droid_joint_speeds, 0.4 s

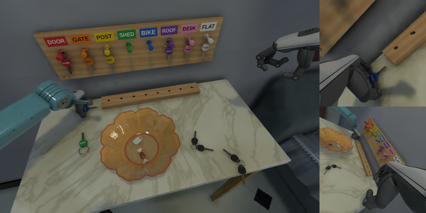R joints 109 91 -81 110 107 -70 -17, 447 -402 238, 0 0 -100, 80 60 0, 20, tips 17 22 106, 17 72 108, 6 43 74. L joints 69 32 -69 78 35 -62 51, 654 203 -5, 0 0 -100, -100 -3 0, 11, tips 17 -28 106, 18 -64 107, 6 -44 71. Torso joints 233. Base. Head -13 49. Camera 175 -17 503, 64 -14 -75, -22 -98 0

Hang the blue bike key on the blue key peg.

[0.00, 0.00, 0.00, 0.00, 0.00, 0.00, 0.00, 0.79, 0.000, 0.000, 0.000, 0.000, 0.000, 0.000, 0.000, 0.000, 0.000, 0.02, 0.11, 0.01, 0.31, -0.04, -0.15, 0.03, 0.92, 0.000, -0.003, 0.001, 0.000, 0.000, 0.000, 0.000, 0.000, -0.009, 0.000, 0.000, 0.000, 0.000, 0.00, 0.00]
